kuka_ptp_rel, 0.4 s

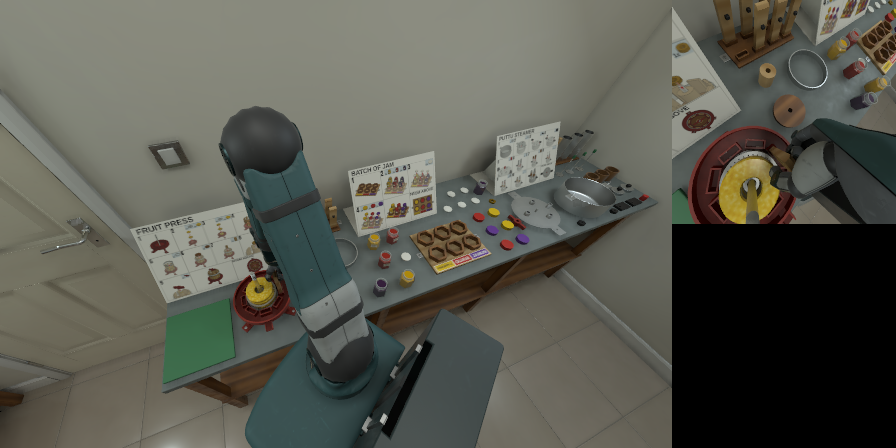R joints 19 26 137 16 96, 396 -85 161, 27 54 -80, -33 -73 -60, 0, tips 20 42 120, 22 53 76, 5 53 80. Torso joints 753. Base. Head -53 49. Camera -13 111 902, 40 -53 -75, -80 -60 0

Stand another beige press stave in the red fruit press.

PTP_REL {A1 0.01, A2 -1.75, A3 0.30, A4 1.42, A5 -0.01}
GRIP(1.3)
SET_thumb({thumb_x -7.9, thumb_y -4.2, thumb_z 2.3})
